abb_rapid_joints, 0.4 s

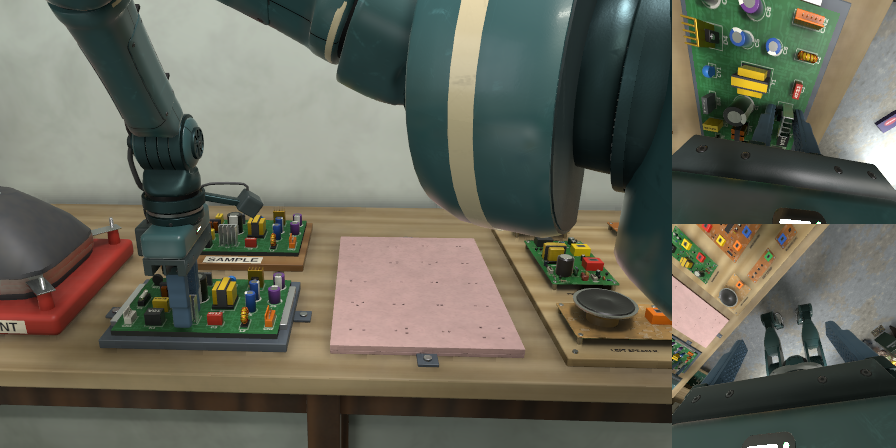R joints 131 20 -93 96 -50 97 -102, 352 -27 372, 0 0 -100, 0 -100 0, 110. L joints 37 122 -91 105 112 -40 -88, 126 612 22, 0 0 -100, -86 -51 0, 25. Torso joints 333. Base. Camera -282 120 372, 78 52 -36, 55 -83 0
T_ROB_R: MoveAbsJ [131.2,19.6,-92.7,96.2,-50.1,96.6,-101.8], vmax, fine, tool0;
T_ROB_R: g_MoveTo 110.0;
T_ROB_L: MoveAbsJ [36.8,122.5,-90.6,104.7,112.3,-39.5,-87.5], vmax, fine, tool0;
T_ROB_L: g_MoveTo 25.2;
Set_torso [332.8];
Set_base [0.0,0.0,0.0];

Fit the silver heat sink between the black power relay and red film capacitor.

T_ROB_R: MoveAbsJ [131.2,19.7,-92.7,96.3,-50.1,96.6,-101.8], vmax, fine, tool0;
T_ROB_L: MoveAbsJ [36.9,123.3,-90.0,105.1,112.6,-40.3,-87.8], vmax, fine, tool0;
T_ROB_L: g_MoveTo 23.7;
Set_base [-0.1,-0.1,0.0];
